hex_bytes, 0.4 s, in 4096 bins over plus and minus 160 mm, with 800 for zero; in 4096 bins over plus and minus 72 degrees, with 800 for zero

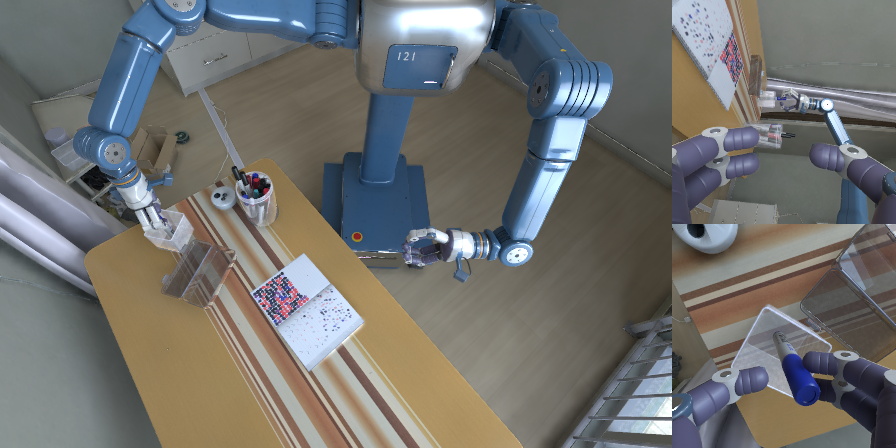R -433 714 427, 4 100 -7, 39 -8 -92, 26, tips 0 -21 129, 12 22 130, -12 22 130. L 162 660 327, -100 6 2, -6 -100 0, 38, tips 0 28 129, 12 -27 131, -12 -27 131. Camera 824, 1 87 50, 100 -2 0

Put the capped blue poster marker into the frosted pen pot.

8037F2845800800800B9680079880C80085380080085A806800800800800800800B2B800800800800800800800800800
